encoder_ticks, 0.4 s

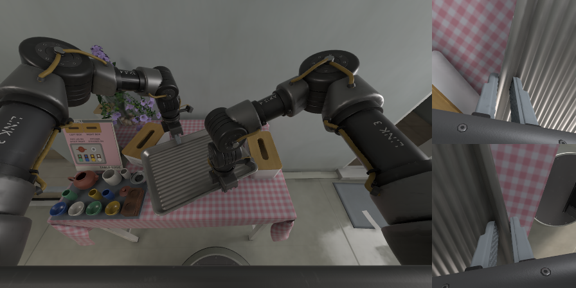R joints 96 0 -109 115 -71 -3 88, 386 -25 135, 1 -1 -100, -90 -43 0, 18. L joints 101 12 -127 75 -59 19 -90, 609 176 137, -1 1 -100, -90 -44 1, 17. Torso joints 736. Base. Head 0 50. Camera 128 0 678, 64 0 -77, 0 -100 0
3140,2050,806,3357,1243,2016,3048,18,3193,2185,608,2902,1372,2262,1029,17,736,0,0,2048,2048,2616

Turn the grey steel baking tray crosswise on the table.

3135,1975,787,3364,1271,1999,3308,0,3167,2124,615,2850,1377,2267,869,0,738,0,0,2048,2049,2616
